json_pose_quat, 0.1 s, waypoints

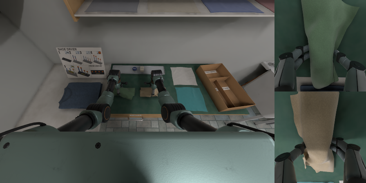R 563 -140 40, 0 0 -100, 100 1 0, 57, tips 0 -43 145, 12 30 147, -12 32 147. L 567 164 41, 1 0 -100, -100 5 -1, 59, tips 0 43 146, 12 -33 147, -12 -34 147. Base. Head 0 60. Camera 122 0 801, 49 0 -87, 0 -100 0
{"right": {"position": [0.563, -0.140, 0.040], "rotation": [0.001, -0.705, -0.709, 0.000], "gripper": 0.057, "thumb": [0.000, -0.043, 0.145], "index": [0.012, 0.030, 0.147], "middle": [-0.012, 0.032, 0.147]}, "left": {"position": [0.567, 0.164, 0.041], "rotation": [0.003, -0.690, 0.724, -0.003], "gripper": 0.059, "thumb": [0.000, 0.043, 0.146], "index": [0.012, -0.033, 0.147], "middle": [-0.012, -0.034, 0.147]}, "base": [0.000, 0.000, 0.000], "head": [0.000, 1.052]}

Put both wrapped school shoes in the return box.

{"right": {"position": [0.563, -0.140, 0.041], "rotation": [0.001, -0.706, -0.709, 0.000], "gripper": 0.042, "thumb": [0.000, -0.021, 0.141], "index": [0.012, 0.012, 0.142], "middle": [-0.012, 0.014, 0.143]}, "left": {"position": [0.566, 0.165, 0.040], "rotation": [-0.001, -0.689, 0.724, 0.002], "gripper": 0.045, "thumb": [0.000, 0.021, 0.142], "index": [0.012, -0.016, 0.143], "middle": [-0.012, -0.016, 0.143]}, "head": [-0.014, 1.057]}
